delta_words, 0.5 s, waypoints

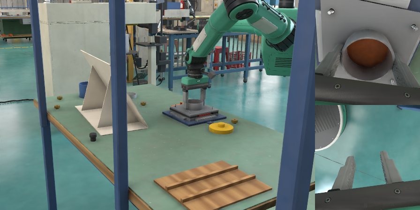R 256 341 1960, -1 100 0, -93 -1 36, 42. L 161 427 1488, 0 100 0, -85 0 -52, 78. Base. Camera 1262, 0 28 96, 100 -1 0

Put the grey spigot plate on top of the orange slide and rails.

R right 0 L right 1 down 1 away 1 tipright 1 open 16 B500500500
